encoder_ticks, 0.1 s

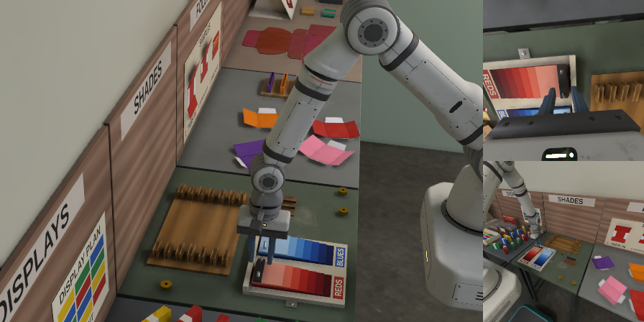R joints -10 44 116 0 21 100, 522 84 59, 0 0 -100, 100 1 0, 31. Torso joints 603. Base. Camera 413 1366 1067, 11 -85 -51, -99 -16 5
1932,2547,3363,2049,2285,3180,31,603,0,0,2048

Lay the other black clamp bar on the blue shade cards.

1989,2517,3378,2048,2301,3124,32,603,0,0,2048
